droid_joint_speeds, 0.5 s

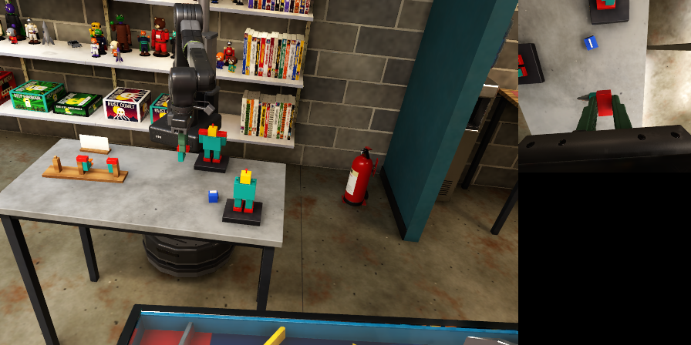R joints -35 43 56 0 81 -70, 594 289 232, 0 0 -100, 97 24 0, 21. Torso joints 490. Base. Camera 1576 818 852, -81 -22 -54, -31 95 8

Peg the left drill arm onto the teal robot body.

[-0.33, 0.32, -0.62, 0.01, 0.30, 0.35, 1.00, 0.000, 0.000, 0.000, 0.000]
